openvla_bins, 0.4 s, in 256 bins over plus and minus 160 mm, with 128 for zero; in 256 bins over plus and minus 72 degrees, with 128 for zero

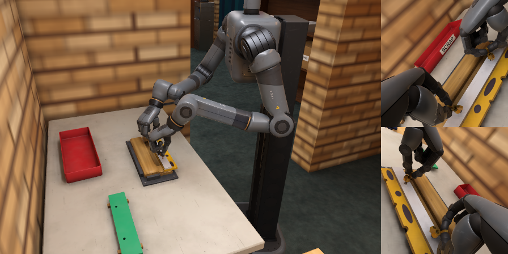R -175 47 1300, -2 92 40, -61 31 -73, 0, tips 18 36 107, 24 51 109, 6 44 66, -13 41 59. L -116 99 1161, 0 89 46, 100 1 -2, 0, tips 16 -39 123, 24 -52 124, 6 -44 67, -13 -40 59. Base. Camera 696, 0 -89 -46

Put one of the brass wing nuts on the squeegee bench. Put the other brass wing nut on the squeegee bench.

128 123 126 128 128 128 0 128 128 128 128 128 128 128 128 129 128 128 128 128 124 125 128 128 128 0 129 128 128 128 128 128 128 128 127 128 127 127 128 128 128
